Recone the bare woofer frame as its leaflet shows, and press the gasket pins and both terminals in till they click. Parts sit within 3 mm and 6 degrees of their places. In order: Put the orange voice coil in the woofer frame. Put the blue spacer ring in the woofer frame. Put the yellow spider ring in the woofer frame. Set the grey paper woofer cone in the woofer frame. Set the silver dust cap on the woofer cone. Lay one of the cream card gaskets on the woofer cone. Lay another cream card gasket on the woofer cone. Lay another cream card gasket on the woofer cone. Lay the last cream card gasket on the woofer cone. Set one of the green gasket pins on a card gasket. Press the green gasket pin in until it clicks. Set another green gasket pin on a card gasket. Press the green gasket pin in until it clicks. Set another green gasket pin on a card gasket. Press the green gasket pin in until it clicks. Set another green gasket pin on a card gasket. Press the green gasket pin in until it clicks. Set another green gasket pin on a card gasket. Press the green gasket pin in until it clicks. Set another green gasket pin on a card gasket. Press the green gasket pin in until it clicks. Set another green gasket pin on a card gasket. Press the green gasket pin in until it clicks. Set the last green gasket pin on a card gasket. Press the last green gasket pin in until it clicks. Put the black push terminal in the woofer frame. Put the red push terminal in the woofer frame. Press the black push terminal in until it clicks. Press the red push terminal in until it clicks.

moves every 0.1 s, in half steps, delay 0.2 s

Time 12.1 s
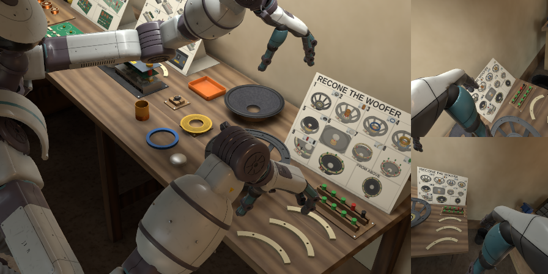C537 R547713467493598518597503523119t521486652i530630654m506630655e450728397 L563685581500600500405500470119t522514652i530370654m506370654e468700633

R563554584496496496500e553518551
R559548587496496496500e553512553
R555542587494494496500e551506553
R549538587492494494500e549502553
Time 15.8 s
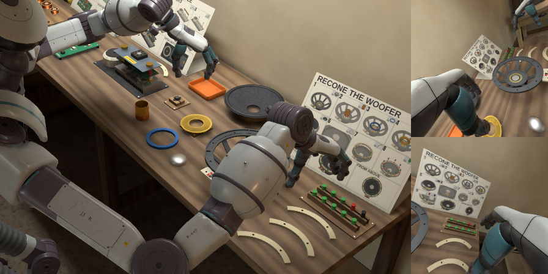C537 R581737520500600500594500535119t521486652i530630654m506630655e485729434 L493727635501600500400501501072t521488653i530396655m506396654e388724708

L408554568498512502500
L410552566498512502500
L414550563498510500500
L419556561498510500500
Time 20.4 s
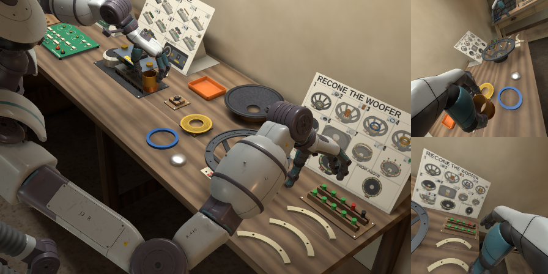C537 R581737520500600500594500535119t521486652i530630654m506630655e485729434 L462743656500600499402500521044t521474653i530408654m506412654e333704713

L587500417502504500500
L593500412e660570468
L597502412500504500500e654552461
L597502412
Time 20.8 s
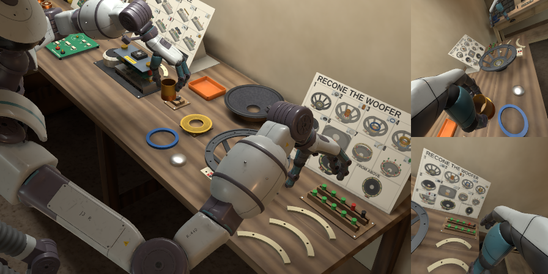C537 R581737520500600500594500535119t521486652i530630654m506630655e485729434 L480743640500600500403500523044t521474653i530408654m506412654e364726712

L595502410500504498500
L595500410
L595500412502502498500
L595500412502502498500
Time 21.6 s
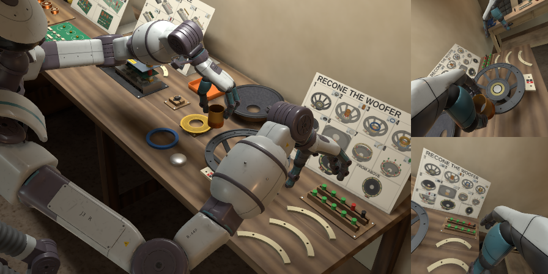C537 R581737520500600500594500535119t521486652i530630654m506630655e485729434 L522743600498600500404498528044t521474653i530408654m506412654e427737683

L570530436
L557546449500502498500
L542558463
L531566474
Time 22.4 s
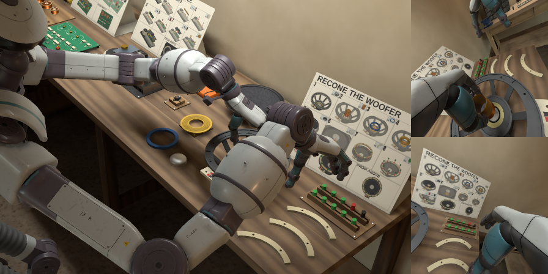C537 R581737520500600500594500535119t521486652i530630654m506630655e485729434 L542763582499600500405499530043t522474653i530408654m506413653e440746665

L500522502
L498508502
Le498494506
hold
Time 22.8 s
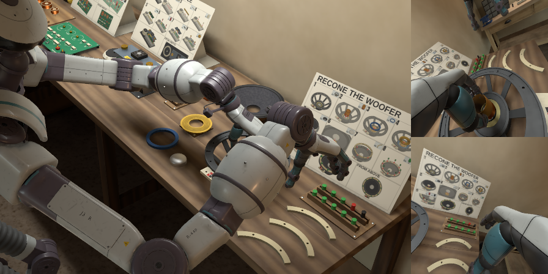C537 R581737520500600500594500535119t521486652i530630654m506630655e485729434 L543769582500600500405500530043t522474653i530408654m506413653e438749665

hold
hold
L502504502
L504508502500500502500
L502512502
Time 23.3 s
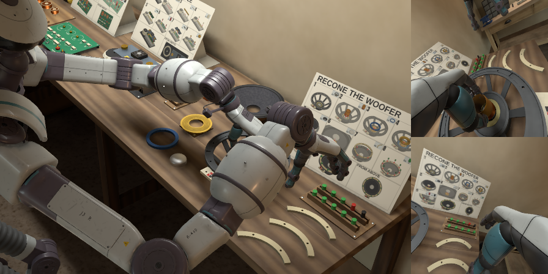C537 R581737520500600500594500535119t521486652i530630654m506630655e485729434 L542769582500600500405500530043t522474653i530408654m506413653e438748665

L502512500500500502500
L500512502
L500510500
L500512500
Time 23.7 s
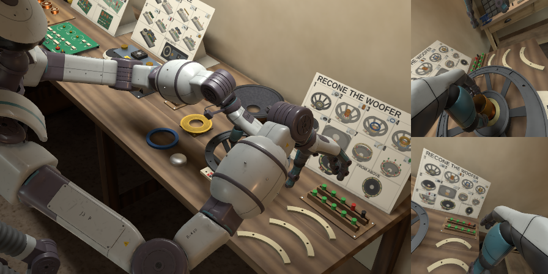C537 R581737520500600500594500535119t521486652i530630654m506630655e485729434 L543771582499600500405499530043t522474653i530408654m506413653e438749665

L500512500
L500512500
L500512500
L500512500
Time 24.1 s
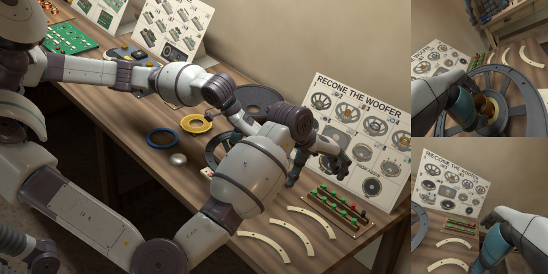C537 R581737520500600500594500535119t521486652i530630654m506630655e485729434 L543774582498600500405498530043t522474653i530408654m506413653e437750665

L500512500
L500510500
L500510500
L500510500
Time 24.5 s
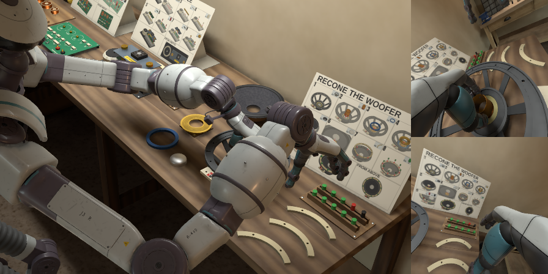C537 R581737520500600500594500535119t521486652i530630654m506630655e485729434 L543776582498600500405498530043t522474653i530408654m506413653e437751665

L500510500t500487498i499511499
L500500500
hold
hold
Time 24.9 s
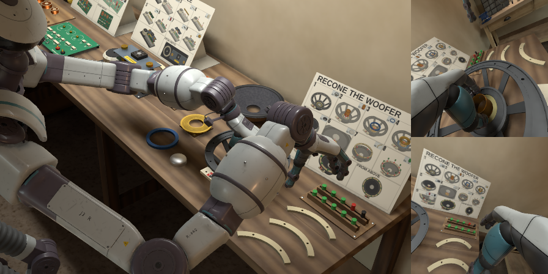C537 R581737520500600500594500535119t521486652i530630654m506630655e485729434 L543777582499600500405499530043t522474653i530408654m506413653e436752664

hold
hold
hold
Lt501493499i499506499m500501500
Lt500499500i500501500m500501500
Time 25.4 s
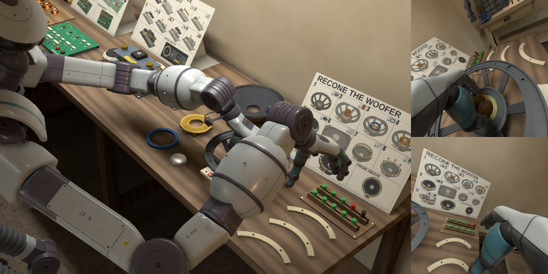C537 R581737520500600500594500535119t521486652i530630654m506630655e485729434 L543777582499600500405499530046t521476653i530408655m506412654e436752664

Lt500501500i500499500m500499500
L500500500
Lt500501500i500499500m500498500
Li500499500
Lt500504500i500495500m500495500
Lt500508500i500493500m500491501
Lt501508500i500493500m500490501
hold
Lm500496500
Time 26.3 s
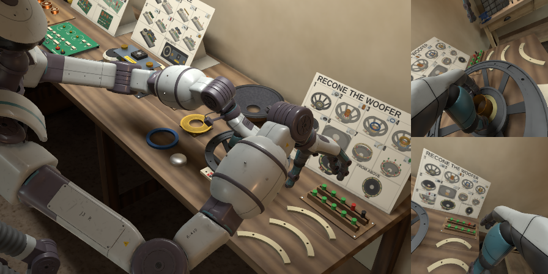C537 R581737520500600500594500535119t521486652i530630654m506630655e485729434 L543777582498600500405498530055t521480653i530402655m506406654e436752664

hold
hold
hold
L500492500
L500476500
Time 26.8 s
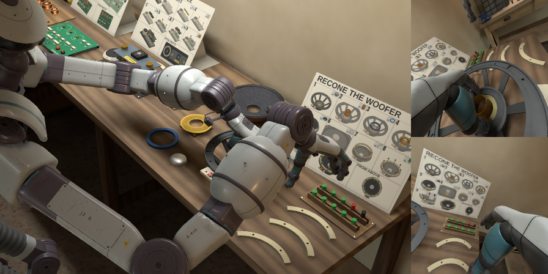C537 R581737520500600500594500535119t521486652i530630654m506630655e485729434 L543777582498600500405498530066t522485653i530398655m506399655e436752664

L500462500t500503500i500498500m500497500
L500456500t500506500i500494500m500494500
L500446500t500509500i500491500m500491500
L500428500t500511500i500489500m500489500
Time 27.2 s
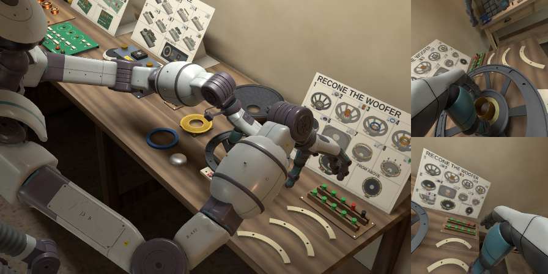C537 R581737520500600500594500535119t521486652i530630654m506630655e485729434 L543770582499600500405499530071t521488653i530396655m506396655e438749665

L490420509t500511500i500489500m500489500
L471432522500502500500t500511500i500489500m500489500e496464526
L446452539500506500500t500511500i500490500m500489500
L421476557500508500500t500511499i500491499m500489500
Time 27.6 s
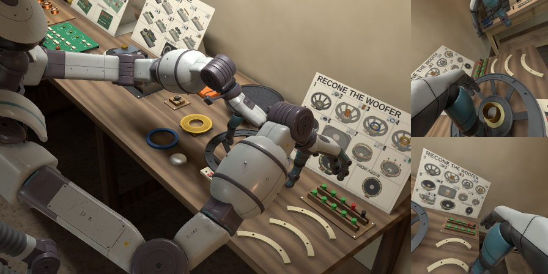C537 R581737520500600500594500535119t521486652i530630654m506630655e485729434 L541757583499600500405499530095t521500653i530384655m505384655e440744665

L406494568500508500500t500509498i500493498m500491499
L400502572498508502500m500495500
L400500572498508502500
L398502572500508502500
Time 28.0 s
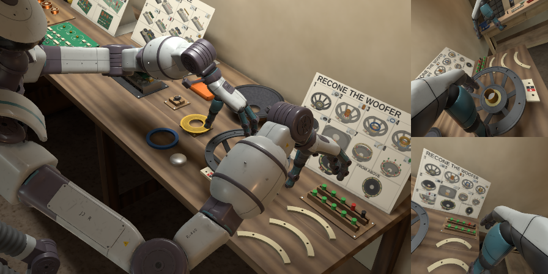C537 R581737520500600500594500535119t521486652i530630654m506630655e485729434 L525752595500600500406500535119t521512652i530372654m505371654e429743678

L398502572500508502500e390488573
L398502572498508502500e382480571
L400504572498510502500
L404510568498510502500
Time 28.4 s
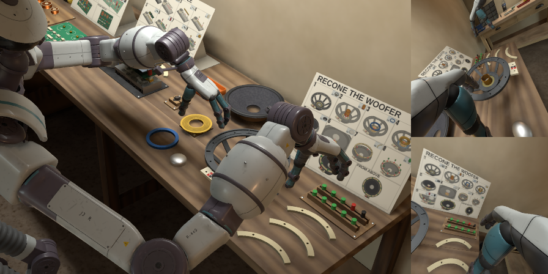C537 R581737520500600501594500535119t521486652i530630654m506630655e485729434 L504752610501600500409501540119t521514652i530371653m505370655e408742693

L414520561500508502500
L425534555500508502500
L439544546498506502500
L452550535498504502500
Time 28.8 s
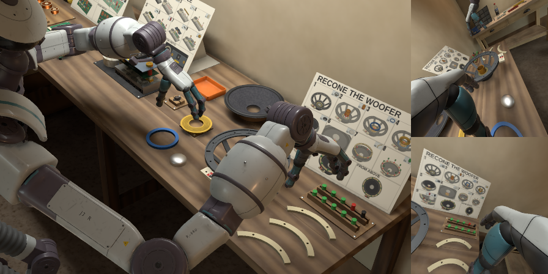C537 R581737520500600500594500535119t521486652i530630654m506630655e485729434 L485755624501600500411501546119t521514652i530371653m505370655e382738705

L462558526
L471566520
L479572513500500500500
L487576509
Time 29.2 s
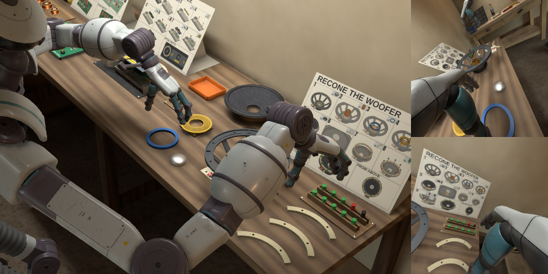C537 R581737520500600500594500535119t521486652i530630654m506630655e485729434 L474768631501600499413501549119t521514652i530371653m505370655e360734710

L492570504
L498554502
L500536500
hold
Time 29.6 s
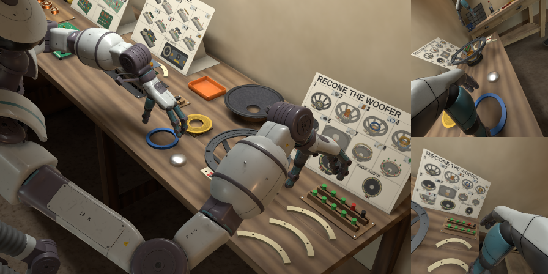C537 R581737520500600500594500535119t521486652i530630654m506630655e485729434 L472781633501600499413501549119t521514652i530371653m505370655e356736709

hold
hold
hold
hold
hold
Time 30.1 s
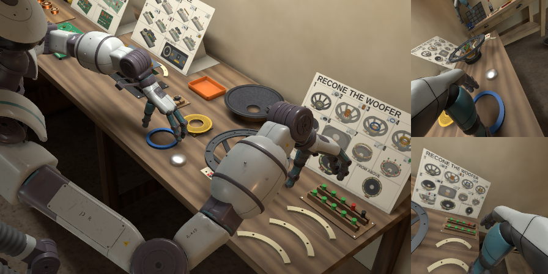C537 R581737520500600500594500535119t521486652i530630654m506630655e485729434 L473784633501600499413501549119t521514652i530371653m505370655e355738709

hold
L500504500
L500508500
L500512500
L500512500
L500512500
L500510500
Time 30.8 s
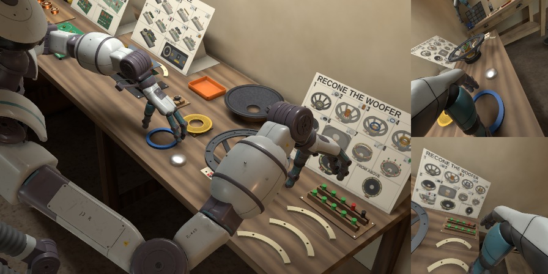C537 R581737520500600500594500535119t521486652i530630654m506630655e485729434 L472785633501600500413501549119t521514652i530371653m505370655e355738709

L500510500
L500512500
L500512500e500498502
L500512500
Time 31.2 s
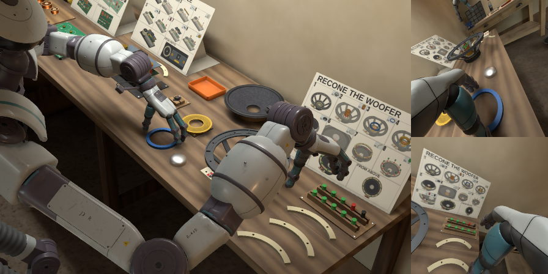C537 R581737520500600500594500535119t521486652i530630654m506630655e485729434 L472788633501600499413501549119t521514652i530371653m505370655e354739709

L500512500
R500500500 L500500500
hold
hold
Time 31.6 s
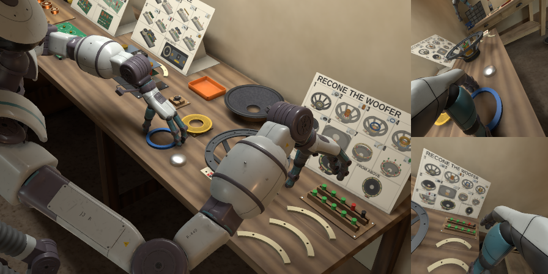C537 R581737520500600500594500535119t521486652i530630654m506630655e485730434 L473790633502600499413502549119t521514652i530371653m505370654e354739709

hold
hold
hold
L500502500
L500506500t500493502i500506502m501501500
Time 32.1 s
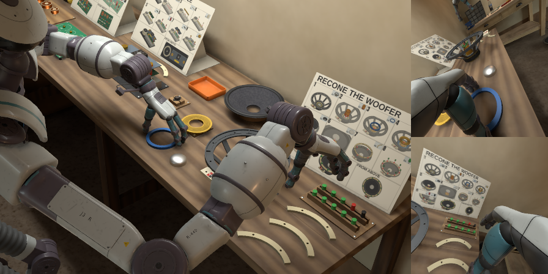C537 R581737520500600500594500535119t521486652i530630654m506630655e485730434 L473789633501600499413501549119t521514652i530371653m505370655e354739709

Lt500489502i500510502m500505500
Li500508501m500508500
Lt500499500i499500500m500511500
Lt500495502i499502501m500500501
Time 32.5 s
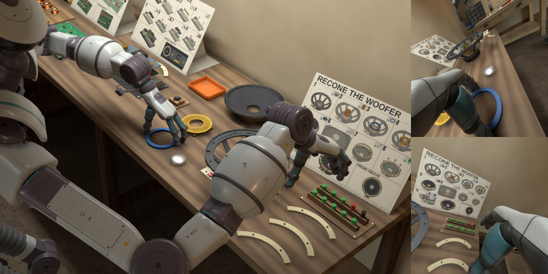C537 R581737520500600500594500535119t521486652i530630654m506630655e485730434 L473790633502600499413502549115t521509653i530376655m506371654e354739709

Lt501491503i500506502
Lt501487503i500509502m500497501
L500504500i500509502m500499500
L500504500t500490501
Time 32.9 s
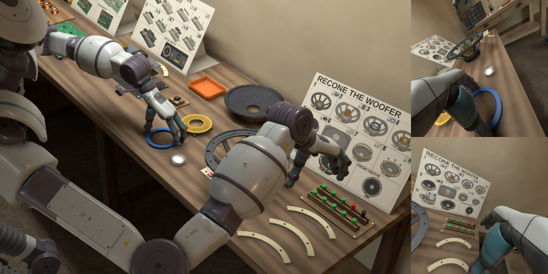C537 R581737520500600500594500535119t521486652i530630654m506630655e485730434 L472789633502600499413502549112t521507654i530375655m506374655e354739709

L500502500
L500500500
L500498500
L500496500
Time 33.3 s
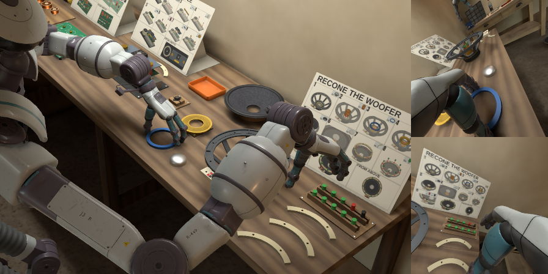C537 R581737520500600500594500535119t521486652i530630654m506630655e485730434 L472789633501600499413502549111t521506653i530375655m506374655e354739709

L500494500t501491502m500501500
L500488500
L500470500
L502448500
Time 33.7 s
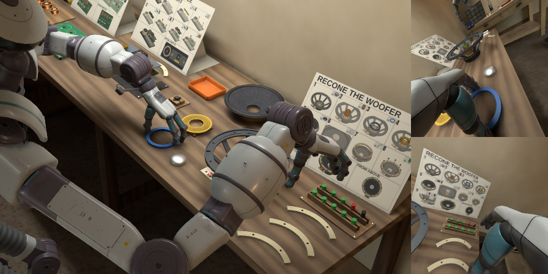C537 R581737520500600500594500535119t521486652i530630654m506630655e485730434 L472788633501600499413501549111t521506653i530375655m506374655e354738709

L504424498
L510406495
L519404487
L533412478
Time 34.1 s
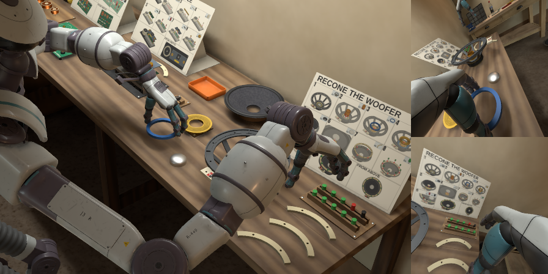C537 R581737520500600500594500535119t521486652i530630654m506630655e485730434 L473776632501600500413501549111t521506654i530375655m506375655e356736710

L544426469
L556438463500502502500e599514482
L567452452500504500500e611516473
L579466445e618520463
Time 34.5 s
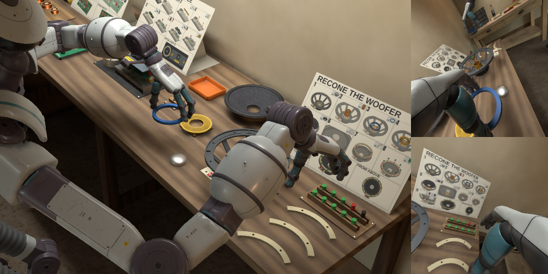C537 R581737520500600500594500535119t521486652i530630654m506630655e485730434 L480758627501600499413501549111t521506654i530375655m506375655e369736709

L588480437500502500500e623522455
L598492430500504500500
L604498428
L604500426502502498500
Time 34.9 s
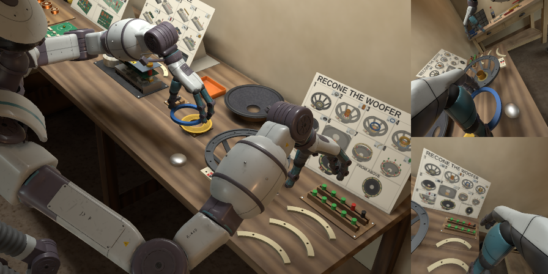C537 R581737520500600500594500535119t521486652i530630654m506630655e485730434 L500752613500600499414500551111t521506654i530375655m506375655e400741698

L604500426502502498500
L604500426500504496500
L602502428
L598508430500502496500e582492429
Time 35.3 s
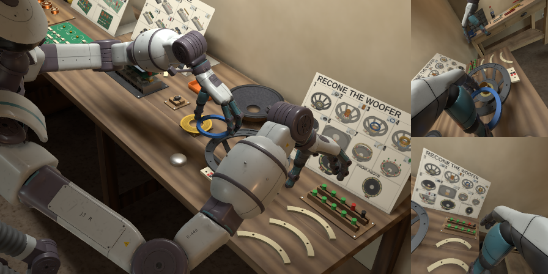C537 R581737520500600500594500535119t521486652i530630654m506630655e485730434 L522752597500600499415500553111t521506654i530375655m506375655e424743683

L583522441500502498500t502491502i499510502
L563538456
L540558474
L525566484500500496500
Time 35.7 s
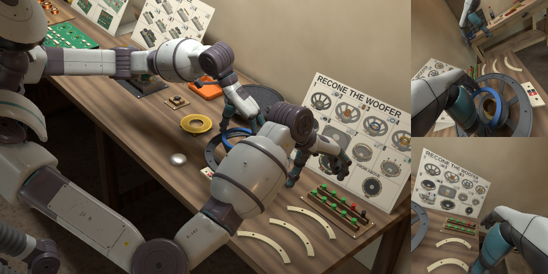C537 R581737520500600500594500535119t521486652i530630654m506630655e485729434 L538754585499600499416500555111t521506654i530375655m506375655e436742672

L512560495
L504544500
L498524500
L498510500
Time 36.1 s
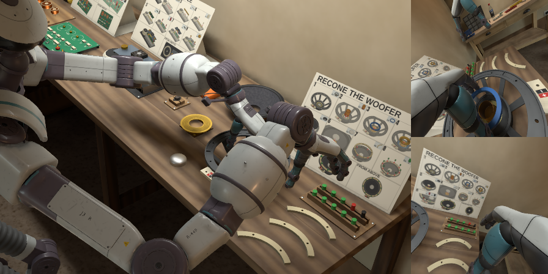C537 R581737520500600500594500535119t521486652i530630654m506630655e485729434 L543766582500600499416501555111t522507654i530376655m506375655e438747666

hold
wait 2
L500504500502500498500
L500510500
L498512498
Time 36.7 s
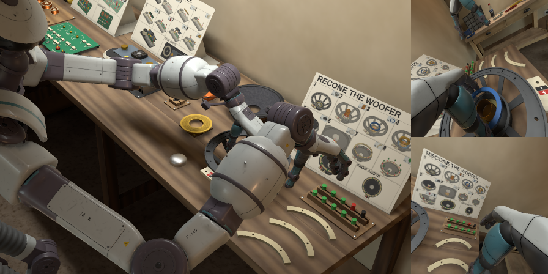C537 R581737520500600500594500535119t521486652i530630654m506630655e485729434 L543769582501600499416501555111t522507654i530376655m506375655e437749666

L498512500t500491501
L500512500
L500512500
L500512500
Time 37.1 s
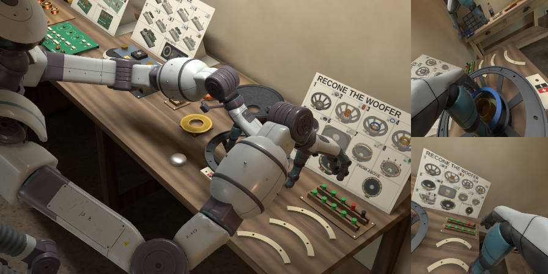C537 R581737520500600500594500535119t521486652i530630654m506630655e485729434 L543771582502600500416501555111t522507654i530376655m506375655e436750666

L500510500
L500510500
L500510500
L500512500
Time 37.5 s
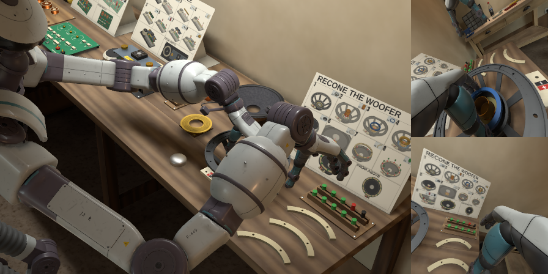C537 R581737520500600500594500535119t521486652i530630654m506630655e485729434 L543774582502600500416501555111t521507653i530376655m506375655e436751666

L500512500
L500512500
L500512500
L500512500
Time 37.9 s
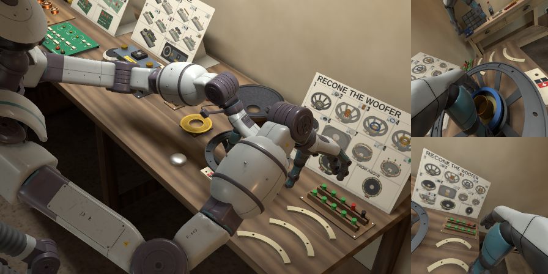C537 R581737520500600500594500535119t521486652i530630654m506630655e485729434 L543776582502600500416501555111t521507653i530376655m506375655e435752666

L500500500
hold
hold
hold
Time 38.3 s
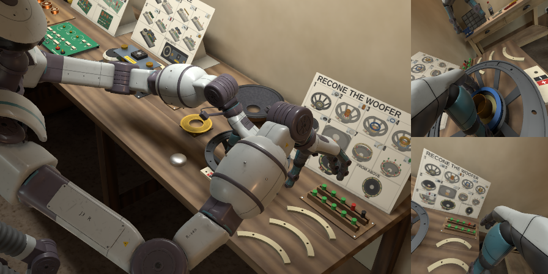C537 R581737520500600500594500535119t521486652i530630654m506630655e485729434 L543777582502600500416502555111t521507653i530376655m506375655e435753666

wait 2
Lt499491502i500509502
Lt500496501i500504501
Lt501500500i500499500
L500498500t501500500
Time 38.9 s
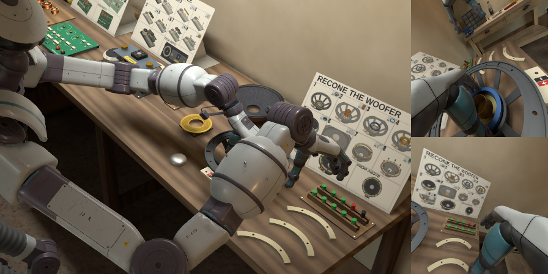C537 R581737520500600500594500535119t521486652i530630654m506630655e485729434 L543777582502600500416502555111t521507653i530376655m506375655e435753666

Lt500501500m500499500
Lt500501500i499500500m500498500
Lt500503500i500498500m500497500
Lt500506499i500496499m500495500
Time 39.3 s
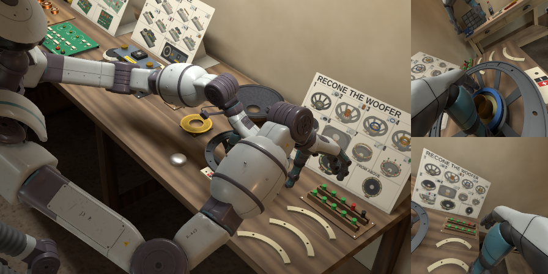C537 R581737520500600500594500535119t521486652i530630654m506630655e485729434 L543777582502600500416502555113t521508653i530374655m506375655e435753666

Lm500494500
Lm500497500
hold
hold
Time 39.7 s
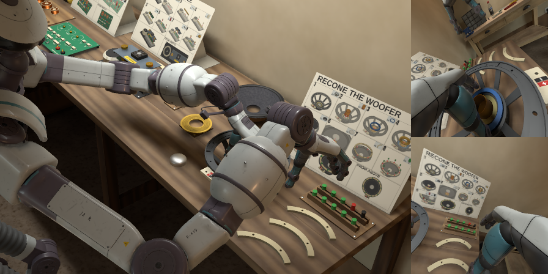C537 R581737520500600500594500535119t521486652i530630654m506630655e485729434 L543777582502600500416501555119t521514652i530370654m506369655e435753666

hold
L500488500
L500470500
L500448500
L500432500
L496418506500498500500
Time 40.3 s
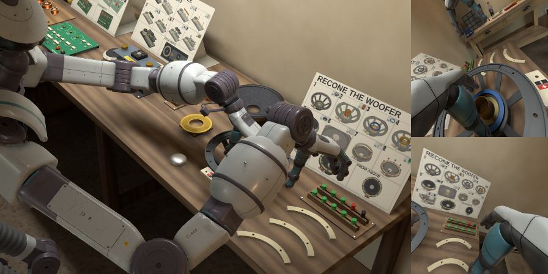C537 R581737520500600500594500535119t521486652i530630654m506630655e485729434 L543773582502600500416501554119t521514652i530370653m505369655e436752666

L489412519500496500500
L475428546500480500500
L456458575500458502500e459482555
L442484600500444502500e438494566
